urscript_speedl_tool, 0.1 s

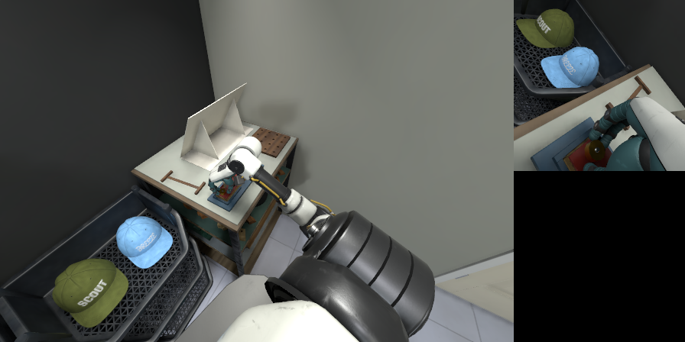R -125 538 412, 1 100 1, -100 1 5, 25, tips 14 27 124, 24 67 126, 6 66 125, -9 41 60, -22 40 54. Base. Head -46 45. Camera 603, 1 72 69, 100 -1 0

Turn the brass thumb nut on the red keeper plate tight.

speedl(in_tool([-0.010, 0.001, -0.006, -0.04, 0.02, -0.27]), a=5)
rq_move(187)
set_thumb([0.000, 0.000, 0.000])
set_index([0.000, 0.000, 0.000])
set_middle([0.000, 0.000, 0.000])
set_ring([0.000, 0.000, 0.000])
set_little([-0.001, -0.001, 0.015])
set_base([0.000, 0.000, 0.00])
set_head([0.00, 0.00])
